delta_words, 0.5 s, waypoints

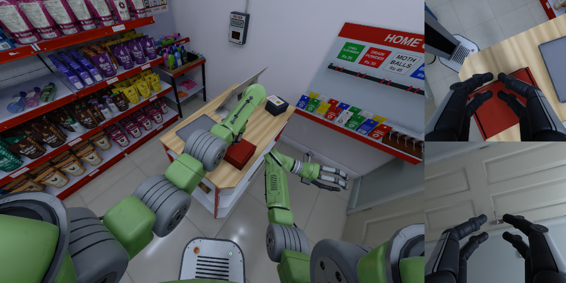R 495 553 227, 91 3 -42, -6 -98 -20, 26, tips 18 -21 147, 18 21 146, -18 21 146, -18 -21 147. L 71 571 453, -34 93 -15, -40 0 92, 7, tips 19 11 147, 18 -11 147, -18 -12 146, -18 12 146. Base. Head 4 52. Camera 1620, 0 79 62, 100 0 0

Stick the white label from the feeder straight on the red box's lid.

R left 1 up 1 tipaway 0t500501499i500500500m500500500r500500500 L left 1 tipaway 0t500500500i500500500m500500500r500500500 B488431576
